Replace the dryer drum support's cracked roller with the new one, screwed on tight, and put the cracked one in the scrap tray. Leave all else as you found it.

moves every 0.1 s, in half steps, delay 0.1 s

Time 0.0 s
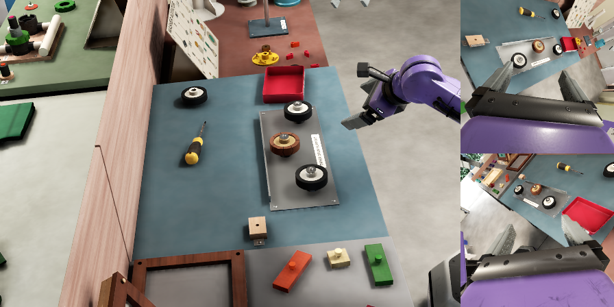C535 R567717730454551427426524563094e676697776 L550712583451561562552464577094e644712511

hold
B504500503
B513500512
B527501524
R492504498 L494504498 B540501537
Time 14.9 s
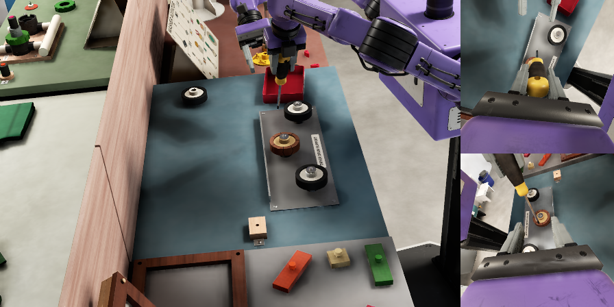C535 R502731673518557420402515489056e563704762 L513718645491595531598503518035e562662555

R489546518539526496500 L497494490471532498500
R492554507539526496500 L498498492471532498500
R496562497538526495500 L496500493471532498500
R498568488540528494500 L495510491473530497500
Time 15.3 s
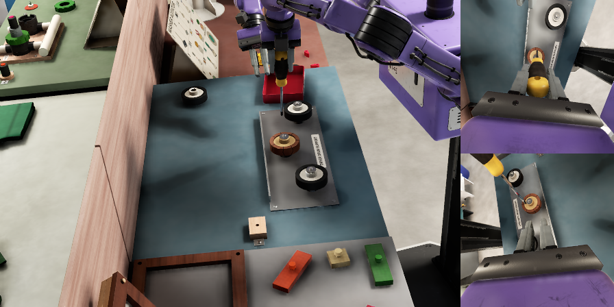C535 R501740676508574433402518508016e564704763 L513717643497599516600503498035e561660564

R499570482540528494500 L495522491476528498500
R502570478539528496500 L496532493481522499500
R502568476537526497500 L497532495488514500500
R503560480533524498500 L498524497493528499500
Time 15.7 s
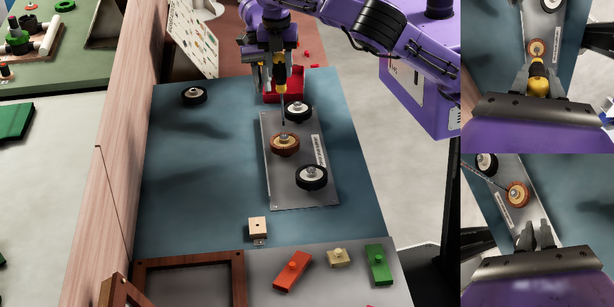C535 R500752673501587452406517528016e559701761 L512721642500600502598501482035e560660572

R503546485526518497500 L501512497497562499500e497504504
R501528490517512497500 L502504499500598500500
L500500500500616500500
R502504499 L500498500500620500500
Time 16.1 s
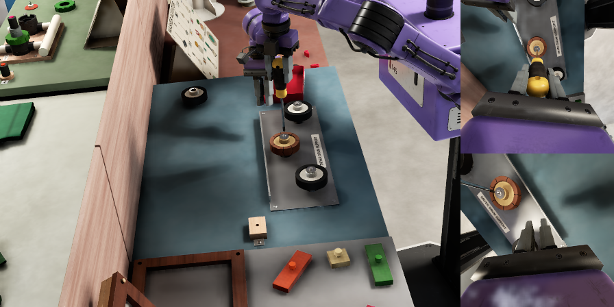C535 R501759670498594465409513540016e552696756 L512724642500600500584500446035e560661573

L500498500500620500500
L500498500500598500500
L502500499500560500500
L502500499500524500500
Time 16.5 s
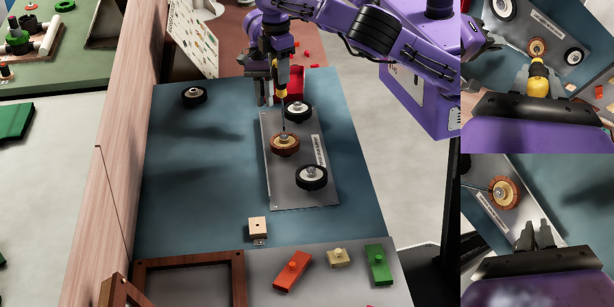C535 R501760670498594465410513541016e551696756 L512724642500600500534500406035e558662572

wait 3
L500500500500500500500
hold
hold
L498506501
L499514503
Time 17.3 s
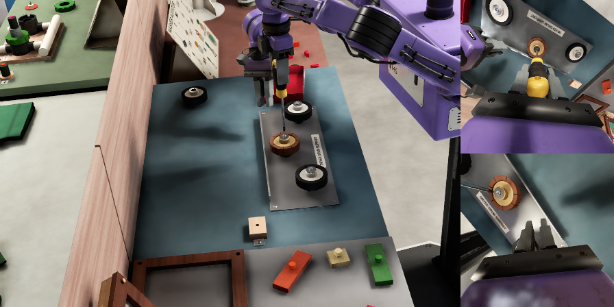C535 R501760670498594465410513541016e551696756 L512724642500600500528500404035e558663572

L499518503
L500514500
L500512500
L500510500500494500500
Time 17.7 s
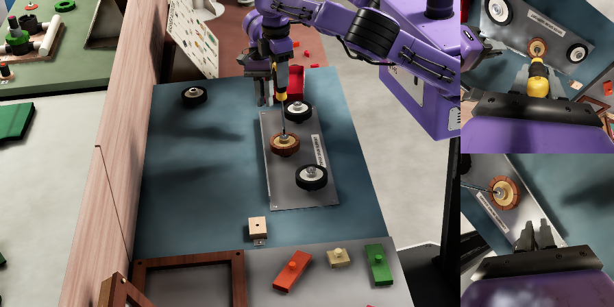C535 R501760670498594465410513541016e551696756 L512726642500600500529500404035e557664572

L500510500500454500500e503496505
L501506502500410500500
L500506500500374500500
L501506502500364500500
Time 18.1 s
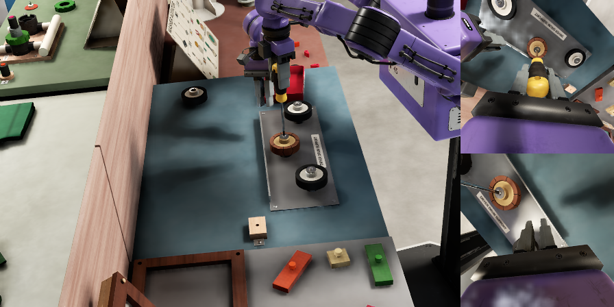C535 R501759670498594465410513541016e551696756 L512727642500600500548500412035e558663573

L500506500502360499500
L500506500502360499500e507490505
L500506500502358499500
L500506500500360500500
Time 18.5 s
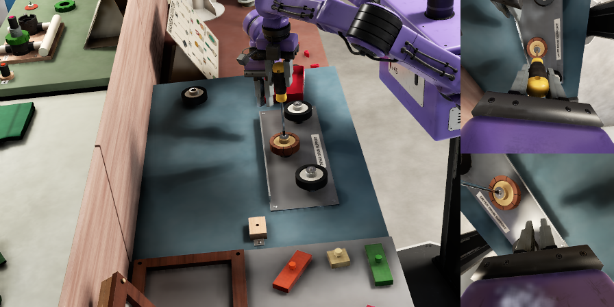C535 R501760670498594465410513541016e551696756 L512727642500600500597500475035e559662574

L501504502500360500500
L501504502500358500500
L498504501500358500500e511486512
L498504501500358500500
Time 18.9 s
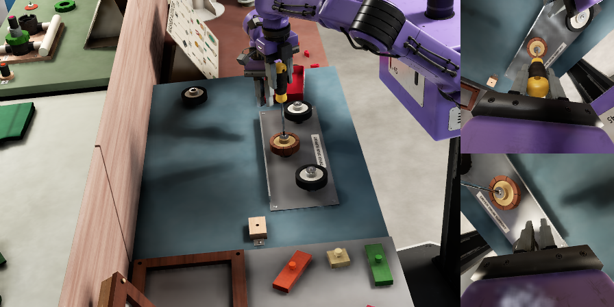C535 R501760670498594465410513541016e551696756 L512727642500600500584500554035e560660575

L498504501500360500500
L500504500500360500500
L500504500500360500500e518482515
L500504500500360500500
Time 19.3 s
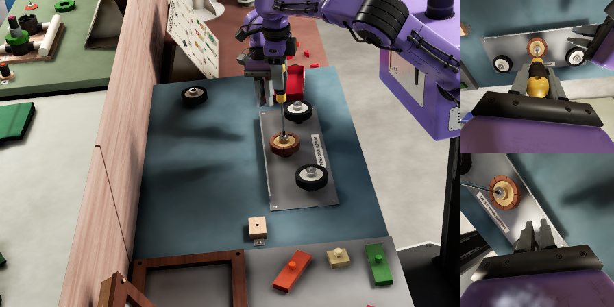C535 R501760670498594465410513541016e551696756 L512727642500600500516500599035e562658577

L500504500498360501500
L499504503498368501500
L498504501498406501500
L498504501500450500500
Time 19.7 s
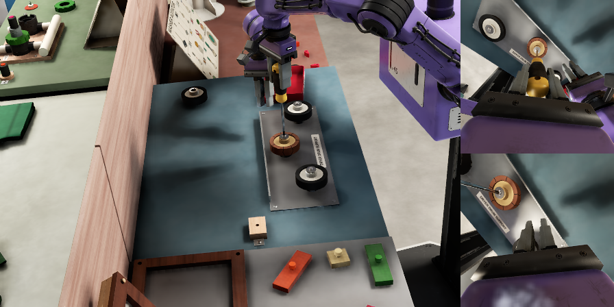C535 R501760670498594465410513541016e551696756 L512727642500600501439499579035e565654580

hold
L499504498
hold
L500504500500494500500
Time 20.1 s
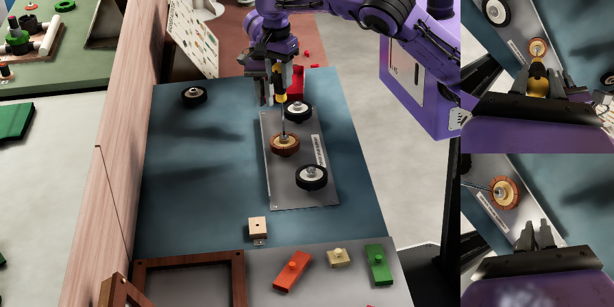C535 R501760670498594465410513541016e551696756 L512727642500600500423500564035e566654581

L500504500500460500500e509492511
L500502500500420500500
L500502500500390500500
L500502500500378500500e510494513
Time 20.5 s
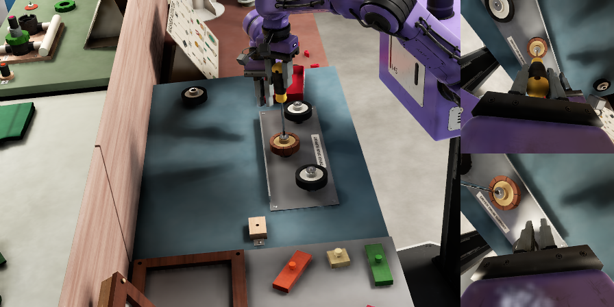C535 R501759670498594465410513541016e551696756 L512727642500600501412500548035e567653582

L500502500500376500500
L500502500500376500500e500500500
L500502500500376500500
L500502500500386500500
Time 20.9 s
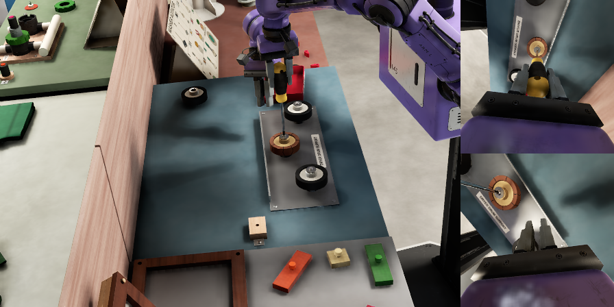C535 R501760670498594465410513541016e551696756 L512727642499600500403500478035e569652584

L500496500500434500500
L500488500500494500500
L500488500500562500500
L500490500500604500500
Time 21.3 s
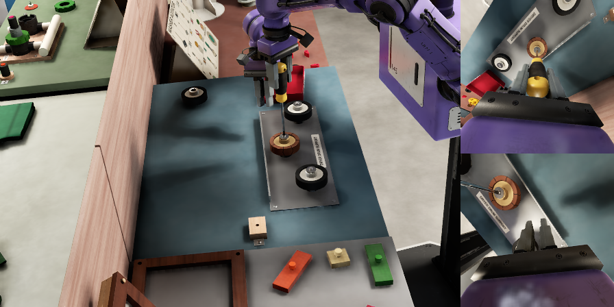C535 R501760670498594465410513541016e551696756 L512727642499600500423499437035e570651585

L502496499500630500500
L500498500500636500500
L500500500500638500500e481516479
L500500500500638500500
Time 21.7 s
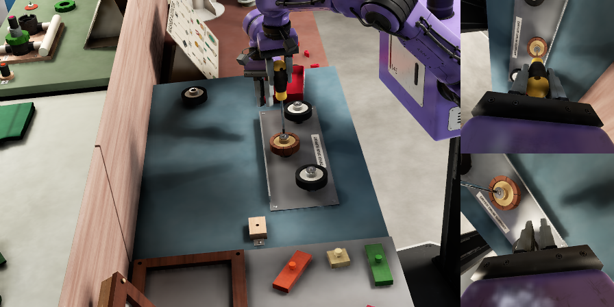C535 R501760670498594465410513541016e551696756 L512726642500600500400500499035e567653581

L502500499500640500500
L502498499500640500500
L500498500500640500500
L500500500500638500500e487514489
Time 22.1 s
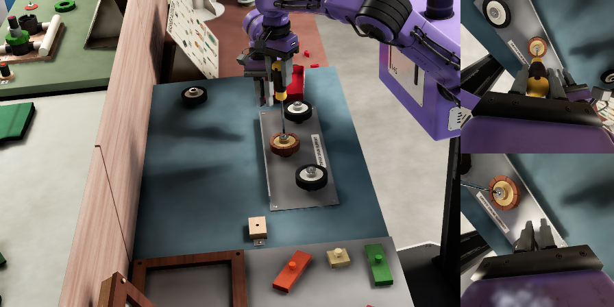C535 R501760670498594465410513541016e551696756 L512726642500600501432500573035e563656577

L500500500500638500500
L500500500500640500500
L500498500500640500500
L500500500500640500500
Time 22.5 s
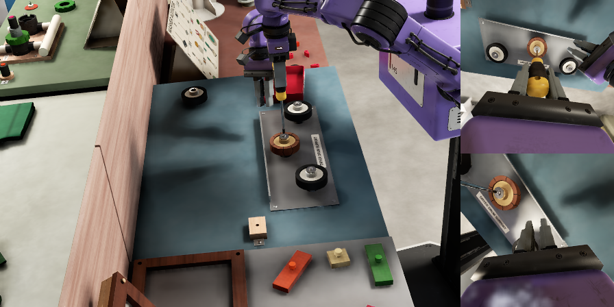C535 R501760670498594465410513541016e551696756 L512726642500600500507500600035e561659575

L500498500500640500500e492510493
L502500499500640500500
L502498499500640500500
L502500499502638499500
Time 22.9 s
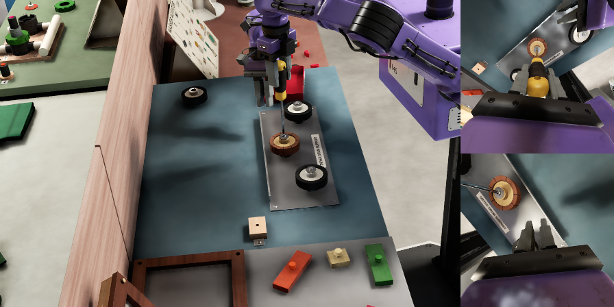C535 R501760670498594465410513541016e551696756 L512726642500600500579500561035e559661574

L500500500502638499500
L500500500500638500500e496506497
L500500500500640500500
L500500500500636500500
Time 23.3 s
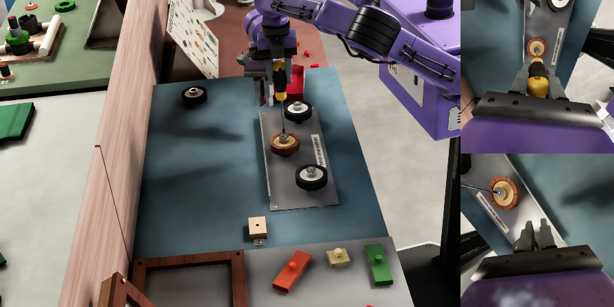C535 R501760670498594465410513541016e551696756 L512726642500600500599500484035e558663572

L500506500500610500500
L500512500500576500500
L502512499500528500500
L502508499500488500500
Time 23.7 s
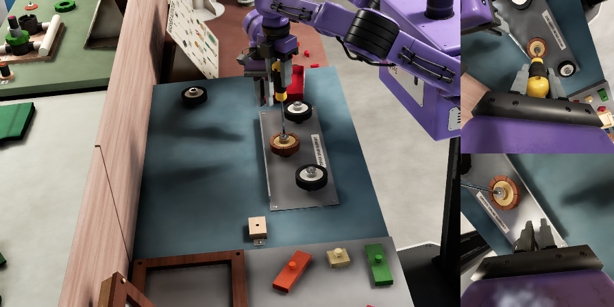C535 R501760670498594465410513541016e551696756 L512727642500600500566500425035e557664572

L500504500500438500500
L500502500500400500500
L500502500500376500500e507490508
L500502500500368500500
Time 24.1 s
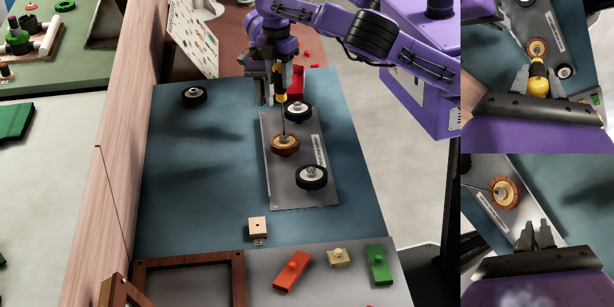C535 R501760670498594465410513541016e551696756 L512727642500600499582500442035e557664572

L500502500500366500500
L501502502500364500500
L500502500500364500500
L500502500500366500500e508488507
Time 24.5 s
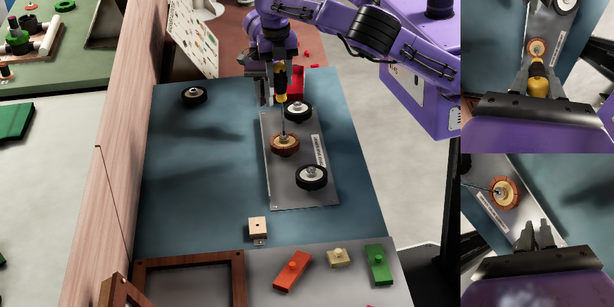C535 R501760670498594465410513541016e551696756 L512727642500600500599500517035e558663573

L500502500500366500500
L500502500500366500500
L500502500500366500500
L500502500500374500500
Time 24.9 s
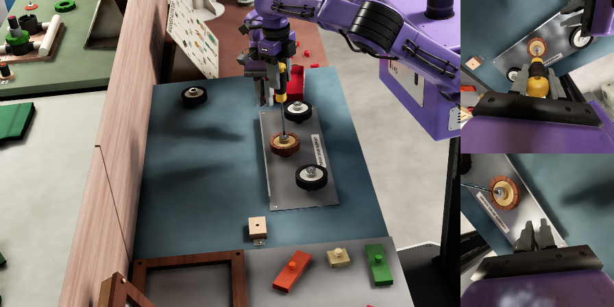C535 R501760670498594465410513541016e551696756 L512727642501600500557500582035e559661574

L500502500500410500500
hold
hold
hold
